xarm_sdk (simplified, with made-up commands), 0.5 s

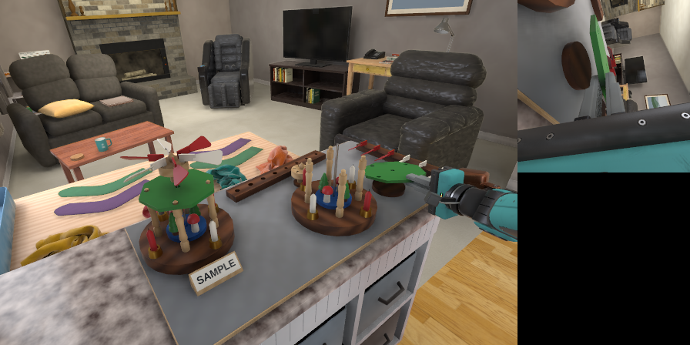R 384 -483 942, 90 -40 -17, 16 -7 98, 7. Camera 177 256 1350, 64 -60 -48, -70 -71 -5
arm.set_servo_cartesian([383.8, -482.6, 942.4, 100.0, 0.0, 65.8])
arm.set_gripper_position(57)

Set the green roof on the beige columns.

arm.set_servo_cartesian([404.3, -438.7, 1069.4, 94.3, 0.2, 94.9])
arm.set_gripper_position(0)
